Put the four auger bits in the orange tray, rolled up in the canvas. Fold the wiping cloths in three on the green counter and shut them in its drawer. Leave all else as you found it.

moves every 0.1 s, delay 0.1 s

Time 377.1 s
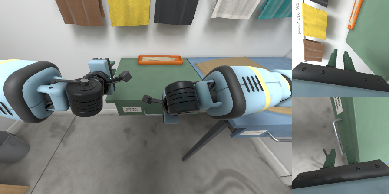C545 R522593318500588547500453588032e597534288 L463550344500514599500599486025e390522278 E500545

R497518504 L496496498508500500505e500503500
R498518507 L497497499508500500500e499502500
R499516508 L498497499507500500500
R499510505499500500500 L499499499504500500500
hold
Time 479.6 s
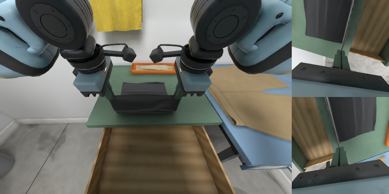C545 R527558310500598521499479598002e600520284 L469558308500598520501520402002e396524282 E500545

hold
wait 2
R500502505495500500500 L499502505496500500500
R499505510490500500500 L499504511491500500500e506501503
R499507513488500499500 L500507514489500501500e508496503
R499507513489500499500 L500507514489500501500e507493502
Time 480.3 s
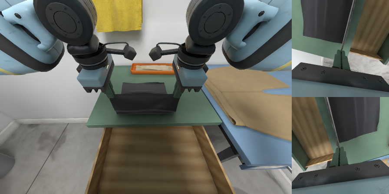C545 R527560313499599512499488599002e599522285 L469560311500599512501512401002e397525283 E500545

R499508512489500500500 L500507513490500500500
R499508512489500500500 L500508514490499500500
R499510513489500499500e488501505 L500510514490500500500e507505505
R499511514490500499500e487496504 L500510514490500500500e512506507
R499511514490500500500e487500505 L500511514490500500500e512503506
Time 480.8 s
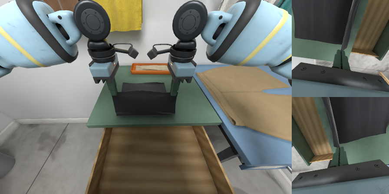C545 R526565320501600491499509600002e592525289 L468565318500600493501493400002e402526286 E500545

R499513514490500500500 L500514514489500500500e514500506
R499512514490500500500 L500512515490500500500
R499514513490500500500e483506506 L500514513490500500500
R499515513490500500500e480503506 L499515513490500500500e517506507
R499515513489500500500e477505506 L499515513490500500500e520501507
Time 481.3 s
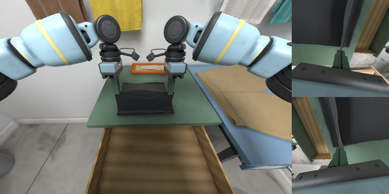C545 R526572328500596471499529596002e581527292 L468572326500596471501471404002e412528290 E500545

R499515512488500500500 L499514512489500500500
R499515511489500500500e472510507 L500514512489500500500
R499515509492500499500e475506505 L500516510491500500500
R499513508494500499500e479506502 L500514508494500500500
R499511506495500500500 L500511506496500500500
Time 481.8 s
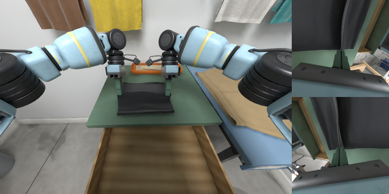C545 R526580333501589455499545589002e568531295 L468580332501589455501455411002e423533293 E500545

R500509505496500500510 L500509505496500500510
R500506503498500500506 L500506503497500500506
L500502502
R500500500500500500504 L500500501501500501505
R501500501
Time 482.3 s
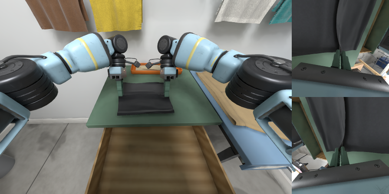C545 R526583335501587451499549587009e564534295 L468582334500588452501452412010e428535294 E500545

L500500500500500500500
R500500501 L500499501
R499496503503500500500 L500496504503500500500
R500492507507500500500 L500492507507500500500
R500489511508500500500 L499489511509500500500
